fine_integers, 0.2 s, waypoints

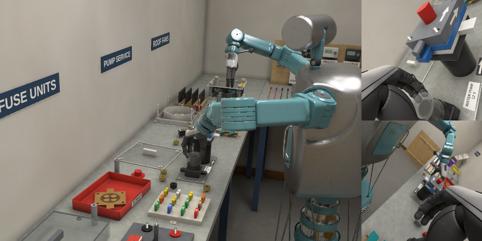R 432 -361 252, 0 0 -100, 0 100 0, 34, tips 15 22 124, 24 71 125, 6 71 125. L 479 137 83, -1 0 -100, -84 55 1, 41, tips 15 -20 124, 24 -75 125, 6 -75 125. Base. Camera 184 1537 699, 23 -92 -32, -97 -26 4
43212,-36121,25224,75,31401,4,3372,1477,2222,12445,2406,7088,12533,634,7099,12526,47930,13679,8289,14964,-27578,-59,4057,1455,-1953,12395,2410,-7504,12502,641,-7516,12540,0,0,0

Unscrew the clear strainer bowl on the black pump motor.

43276,-36103,25315,75,31392,11,3372,1493,2170,12447,2403,7093,12531,629,7071,12523,47955,13668,8283,20746,-23530,-57,2561,1617,-3742,12019,2268,-6505,12323,622,-6477,12212,4,8,1
